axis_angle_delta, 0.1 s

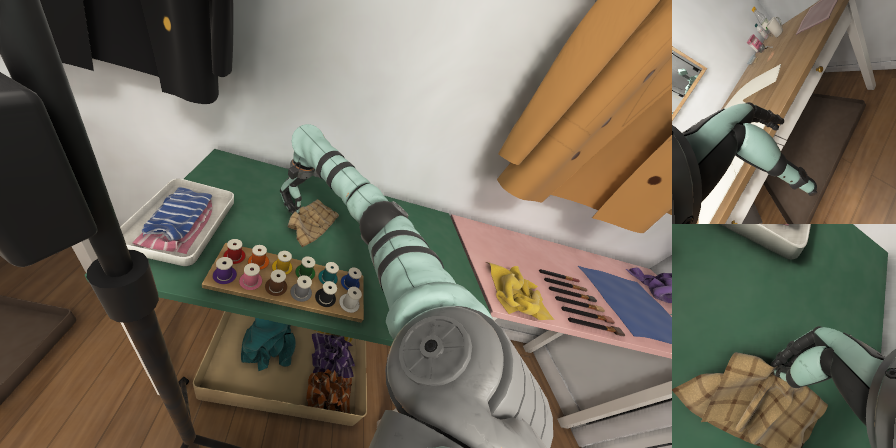R 553 -557 21, -54 0 -84, 84 0 -54, 0, tips 12 39 102, 19 44 105, 3 44 104. L 666 220 168, 0 0 -100, -99 -16 0, 81, tips 13 10 103, 18 -89 104, 3 -89 105. Base. Head -55 30. Camera 214 -75 497, 31 -71 -63, -78 -57 26

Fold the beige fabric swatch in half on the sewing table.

right position: 0.3 0.0 0.2; thumb: 0.3 1.2 -0.6; index: -0.3 -0.9 -0.5; middle: 0.1 -0.4 -0.3
left position: 0.0 0.0 0.0
base: 0.0 0.0 0.0
